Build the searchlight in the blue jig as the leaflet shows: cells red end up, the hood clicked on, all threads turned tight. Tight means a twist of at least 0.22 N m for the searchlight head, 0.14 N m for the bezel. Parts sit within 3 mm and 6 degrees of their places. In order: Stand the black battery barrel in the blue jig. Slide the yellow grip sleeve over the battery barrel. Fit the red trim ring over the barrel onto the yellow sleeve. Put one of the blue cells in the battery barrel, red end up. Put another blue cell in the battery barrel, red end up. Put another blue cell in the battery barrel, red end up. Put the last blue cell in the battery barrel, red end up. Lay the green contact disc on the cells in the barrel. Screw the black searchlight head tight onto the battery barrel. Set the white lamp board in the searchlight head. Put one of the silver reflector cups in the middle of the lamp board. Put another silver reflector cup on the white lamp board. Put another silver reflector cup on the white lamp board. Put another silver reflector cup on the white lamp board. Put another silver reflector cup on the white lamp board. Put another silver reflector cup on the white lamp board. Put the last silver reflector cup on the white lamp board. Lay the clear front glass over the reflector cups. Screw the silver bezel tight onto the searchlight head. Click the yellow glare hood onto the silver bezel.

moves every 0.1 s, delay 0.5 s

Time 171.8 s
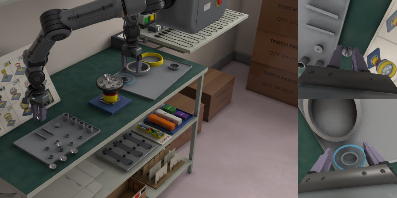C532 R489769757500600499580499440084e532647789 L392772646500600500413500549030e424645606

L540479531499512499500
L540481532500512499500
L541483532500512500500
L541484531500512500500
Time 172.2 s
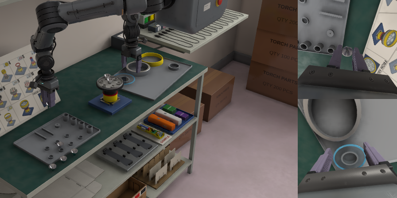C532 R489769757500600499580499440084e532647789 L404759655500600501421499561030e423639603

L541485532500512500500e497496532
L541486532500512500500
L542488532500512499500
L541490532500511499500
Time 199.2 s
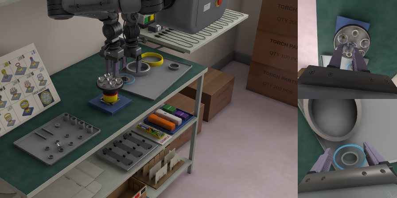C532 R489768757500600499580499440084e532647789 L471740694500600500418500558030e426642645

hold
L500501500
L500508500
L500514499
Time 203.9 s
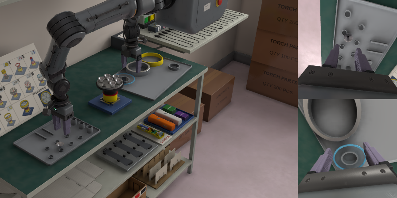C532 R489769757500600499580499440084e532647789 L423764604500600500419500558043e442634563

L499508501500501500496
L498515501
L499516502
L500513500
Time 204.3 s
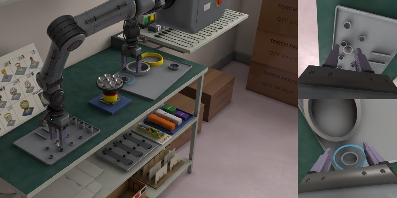C532 R489769757500600499580499440084e532647789 L420770600500600500419500558043e441637565

L500508500
hold
hold
L499499499500500500489
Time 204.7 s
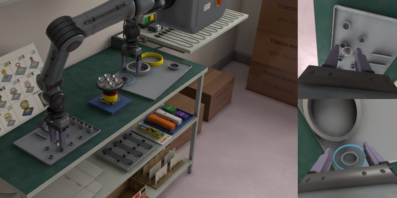C532 R489769757500600499580499440084e532647789 L420773600500600500419500559039e440639567

hold
L500500500
hold
hold
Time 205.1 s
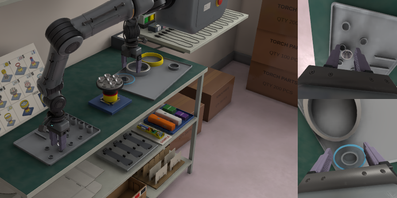C532 R489769757500600499580499440084e532647789 L420777601500600500419500559039e439642569

hold
L500490500
L501478502
L505470511
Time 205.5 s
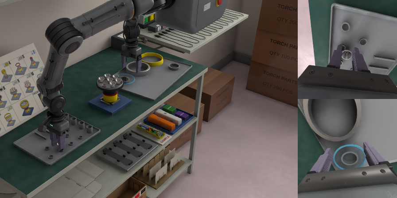C532 R489769757500600499580499440084e532647789 L420777600500600500419500559030e439642569

L510467523
L515470535
L518475541
L519478544
L520480545e485502519
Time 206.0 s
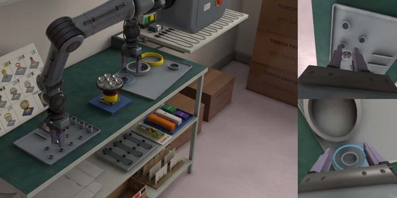C532 R489769757500600499580499440084e532647789 L420771601500600500419500559030e441637565

L520482546
L520483546
L520484546
L520485546
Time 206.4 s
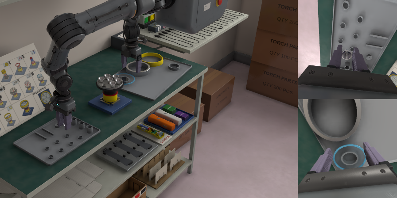C532 R489769757500600499580499440084e532647789 L426759614500600500419500559030e441635565

L521487546e479505543
L521487547
L520488547
L521489547
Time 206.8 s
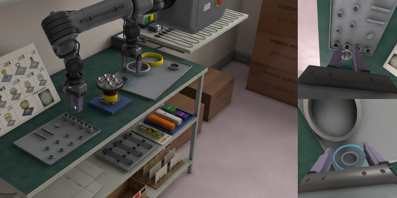C532 R489769757500600499580499440084e532647789 L436751634500600500419500559030e434637574

L521491548
L520493546e493503555
L517497538e497503546
L512501527500499500500
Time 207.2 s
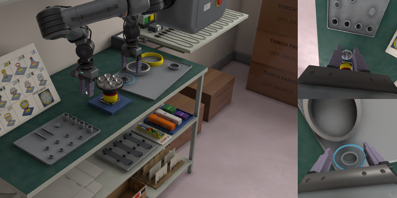C532 R489769757500600499580499440084e532647789 L445745654500600500419500559030e426640592

L507503513
hold
L500500500
hold
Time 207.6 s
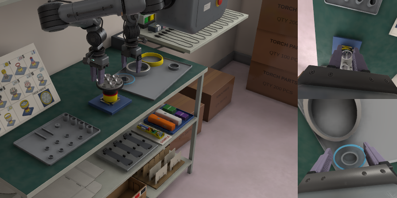C532 R489769757501600499580499440084e532647789 L455741675500600500419500559030e422642616

L500501501
L500508500
L500514500
L500514500
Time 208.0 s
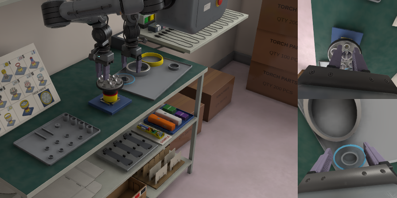C532 R489769757500600499580499440084e532647789 L458741682500600500419500558030e423644625

L500512500
L500511500
L500509500
L500505500
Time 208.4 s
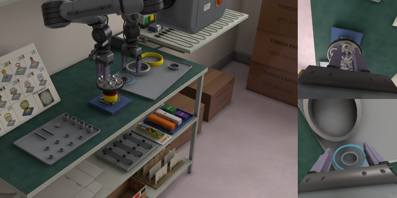C532 R489769757500600499580499440084e532647789 L458742682500600500419500558030e423645625

hold
hold
L500500500500500500504
hold
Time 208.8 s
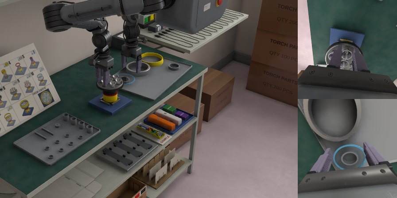C532 R489769757500600499580499440084e532647789 L458748682500600500419500558030e424648625

hold
hold
hold
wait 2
L500487500
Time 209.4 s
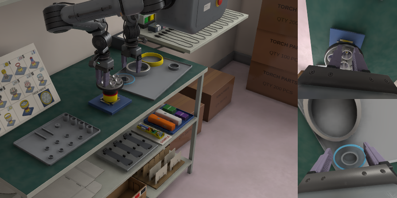C532 R489769757500600499580499440084e532647789 L458749682500600500419500558030e424649625

L501476503
L503476517e497485518
L507483533500500500540e499481539
L508490543500500500540e504486548
L508497546500500500540
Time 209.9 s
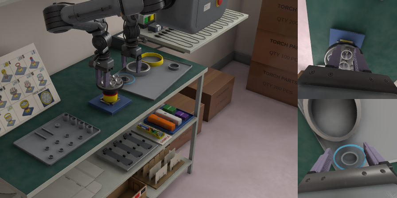C532 R489769757500600499580499440084e532647789 L458749682500600500419500558034e424648625

L509503546500500500540
L510508546500500500540
L509513545500500500540
L508519543
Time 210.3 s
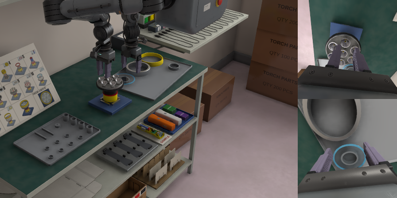C532 R489769757500600499580499440084e532647789 L460740692500600500419500559034e424641638

L508526538
L507532532
L505539525e525518524
L503542517
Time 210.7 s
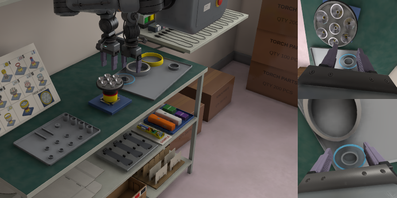C532 R489769757500600499580499440084e532647789 L464741710500600500419500558058e429643652

L501536509
L500527503
L499514500
hold
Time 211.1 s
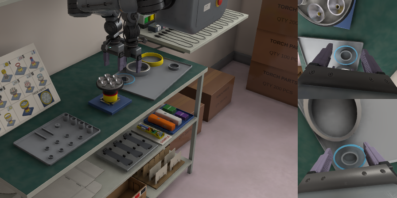C532 R489769757501600499580499440084e532647789 L468754728500600500419500558084e443652670

L499501500
hold
hold
R500511501500499500500 L501506502500505500500
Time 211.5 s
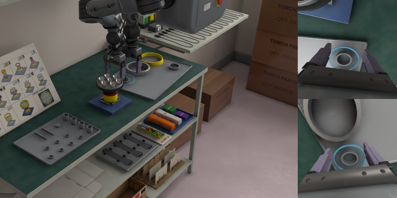C532 R489769757501600499580499440084e532647789 L469767732500600500419500558084e449658673

R499522502501499500500 L501512505500509500500
R500523501 L501514506500510500500
R500517500e502515495 L500514506500509500500
R500509501500500501500 L500515504500506500500
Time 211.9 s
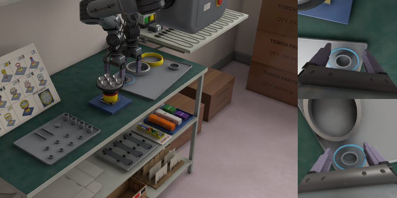C532 R489769757500600499580499440084e532647789 L469768732500600500419500558084e449659673

R501503501 L501514501
L500509500
hold
hold
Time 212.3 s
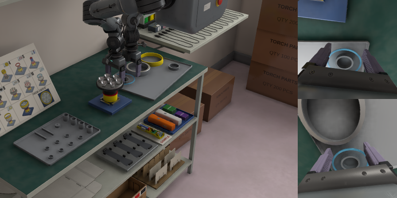C532 R489776757501600500581499441084e530652786 L469773733500600500426500567084e452660675

R500500500500500500476 L500500500500500500476
L500500500
hold
hold
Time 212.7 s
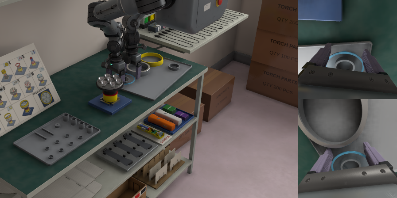C532 R489778758500600500581500441084e532654786 L469778734500600500429500571084e457664677

hold
hold
hold
hold
hold
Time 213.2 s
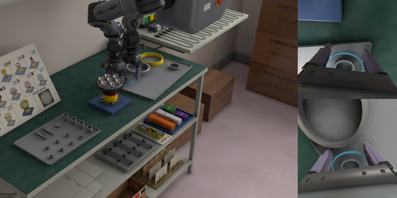C532 R489778758500600500581500441082e532654786 L469778734500600500429500571077e457664677

hold
R498490497 L503490502
R498479497 L503479502
R496468496 L501467501
R495460493 L501460498e477475493
R494457487 L500457492e474472489
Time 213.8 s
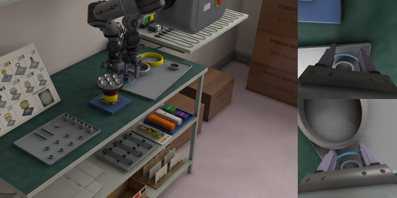C532 R489778758500600501581500441061e532654786 L468778734500600499429500570060e456664677

R493458482 L499458487
R491461474e490479499 L498461479
R490465468 L497465473
R489470462 L495471467
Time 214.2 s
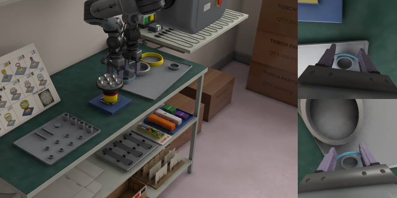C532 R489770758500600501581500441061e533650789 L469770733499600499429500570060e452659675

R488476458 L495477463
R488481456 L495482460
R487486454 L494487459
R487491453e472501472 L494492458e484490462
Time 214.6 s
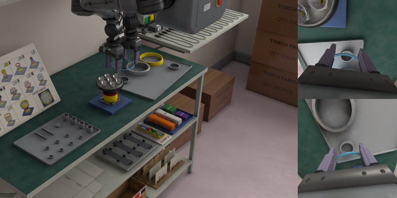C532 R488753751501600501581500441061e532640791 L467753727499600499429500570060e440648669

R487495452e472501470 L494496457
R487499452 L494500457
R487503453 L494505458
R489508461 L496509466
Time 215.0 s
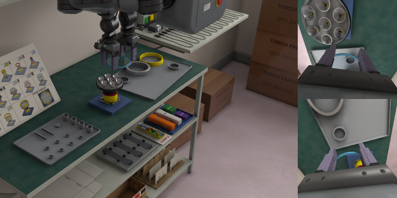C532 R484742735501600501581500441060e523637785 L463742710499600500429499570060e429642654

R491510471 L498511476
R494507484 L501508489
L503503498
hold
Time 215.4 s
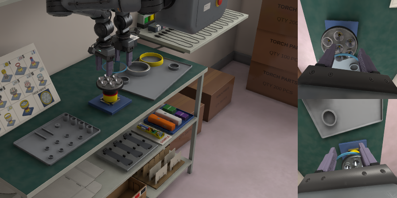C532 R479740716501600501581500441060e511639773 L458740691499600500429500570060e423639637

hold
hold
hold
R496500498 L503501503
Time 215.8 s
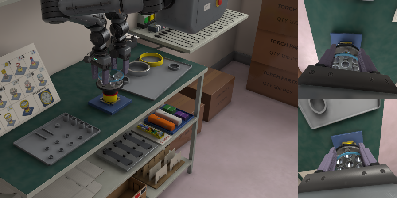C532 R476744704501600501581499442060e505643763 L456744679499600499429500570060e422640625

R494505499 L501506504
R492509499 L499510504
R493510499 L500510503
R495508498 L502508503
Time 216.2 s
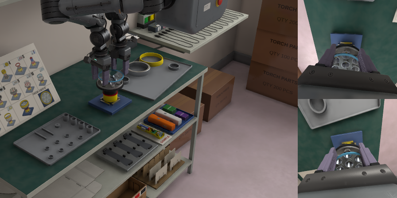C532 R476744704501600501581499442060e505643763 L456744680499600499429500570060e422640625

L504505502
hold
hold
R498500499500500501508 L502500501501501499508
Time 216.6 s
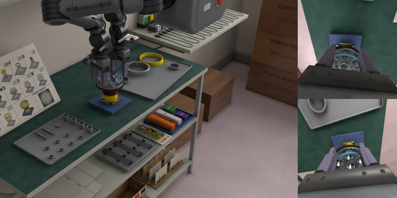C532 R475747705501600501581499442060e505645762 L454747680499600499429500570060e422642625

R499500501 L500500499
R500500502 L499500498
R501500503 L499500498
hold
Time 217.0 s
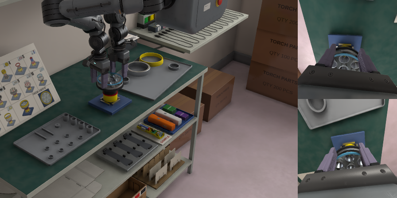C532 R475749705501600501581499442060e505646762 L454749680499600499429500570060e422643626

hold
hold
hold
hold
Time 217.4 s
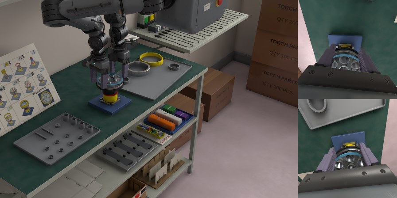C532 R475749706500600501581500442068e505646762 L454749680500600500429500571068e422643624

R500490500 L500491500
R501481503500499500500 L499481498e497486497
R504484516500493500500 L493476488500498500500
R508492529499487500508e513484526 L487477476500496500460
R512499538499483500500 L483481467500496500460
R513503542500481500500 L480486462499496500460
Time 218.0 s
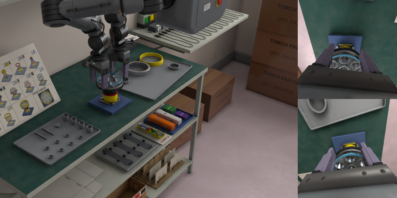C532 R475749706500600501581500442068e506646763 L454749679500600500429500571068e422643624

R513506542500481500500 L478490459499495500500
R512507542500481500500 L478492459500495500500
R512509542500482500500e522491523 L479494459500496500500
R512509541500482500500e521491520 L480497461500496500500e517491458
